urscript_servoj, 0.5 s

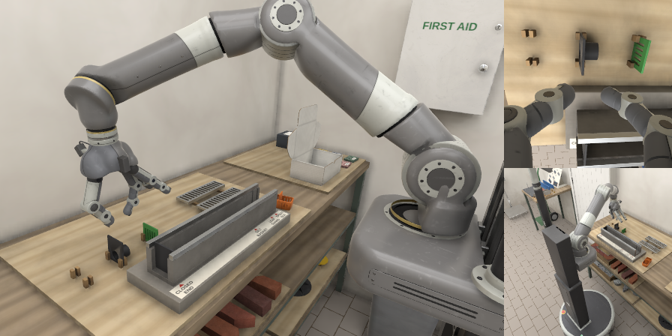R joints -7 49 27 73 -50 79 108, 673 232 161, -1 -10 -99, -4 -99 10, 29, tips 0 -27 176, 30 122 160, 0 25 178, -30 125 157. Torso joints 827. Base. Camera 76 672 542, 46 -82 -35, -86 -51 7
servoj([-0.1220, 0.8519, 0.4690, 1.2760, -0.8649, 1.3871, 1.8790])
rq_move(207)
set_thumb([0.000, -0.027, 0.176])
set_index([0.030, 0.122, 0.160])
set_middle([0.000, 0.025, 0.178])
set_ring([-0.030, 0.125, 0.157])
set_torso([0.827])
set_base([0.000, 0.000, 0.0000])

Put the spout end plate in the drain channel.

servoj([-0.1382, 0.9471, 0.4441, 1.2113, -0.8688, 1.3329, 1.8890])
set_index([0.030, 0.125, 0.157])
set_ring([-0.030, 0.124, 0.157])
set_base([0.000, 0.000, 0.0005])
